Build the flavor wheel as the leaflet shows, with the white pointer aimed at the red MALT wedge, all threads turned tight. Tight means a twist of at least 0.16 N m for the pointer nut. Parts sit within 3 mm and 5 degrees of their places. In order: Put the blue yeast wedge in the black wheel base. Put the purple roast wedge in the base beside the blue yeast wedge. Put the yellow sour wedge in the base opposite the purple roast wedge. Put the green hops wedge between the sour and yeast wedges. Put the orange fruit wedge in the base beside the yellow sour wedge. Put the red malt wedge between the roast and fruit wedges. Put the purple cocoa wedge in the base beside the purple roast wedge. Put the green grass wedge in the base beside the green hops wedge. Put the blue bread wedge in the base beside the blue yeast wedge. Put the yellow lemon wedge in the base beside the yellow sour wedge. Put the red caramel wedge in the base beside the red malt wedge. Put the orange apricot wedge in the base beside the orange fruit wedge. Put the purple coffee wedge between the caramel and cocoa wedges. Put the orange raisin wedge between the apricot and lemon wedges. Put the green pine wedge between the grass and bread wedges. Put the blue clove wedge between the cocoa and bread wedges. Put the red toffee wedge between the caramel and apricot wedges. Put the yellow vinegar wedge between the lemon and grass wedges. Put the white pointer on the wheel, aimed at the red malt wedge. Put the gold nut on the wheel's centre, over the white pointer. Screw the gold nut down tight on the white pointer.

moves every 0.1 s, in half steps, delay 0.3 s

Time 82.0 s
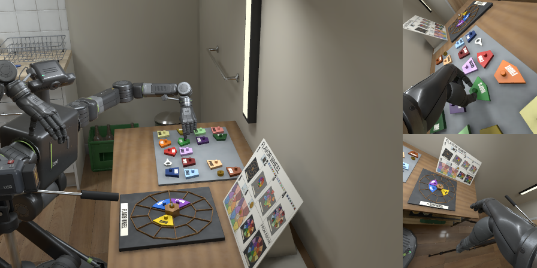C526 R378656564499600501596501473096t515488623i521606624m504606625r487607622l472604602e327658517 L475743742500600500484500599008t515470625i515437626m506456574r490460566l478461560e399695771

Lt500497499i500504499
L500500498502500500500t501493498i501508497m500500499r500500499l501500499
Lt501489496i502512495m500500497r500500497l501500497
Lt501488496i502512495
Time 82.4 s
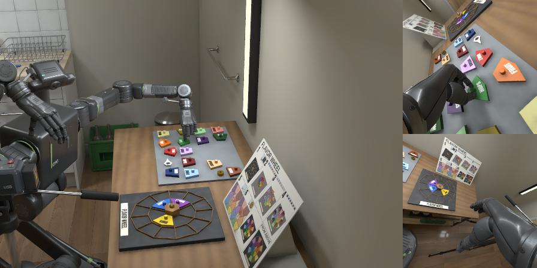C526 R378656564499600501596501473096t515488623i521606624m504606625r487607622l472604602e327658517 L475745742500600500484500599002t515466625i516442627m506456574r490460566l478461560e399695771

Lt501488496m500500497r500500497l501500497
L498498500m500500497r500500497
Lm500500497l501500498
L498488498m500500497r500500497l500500498
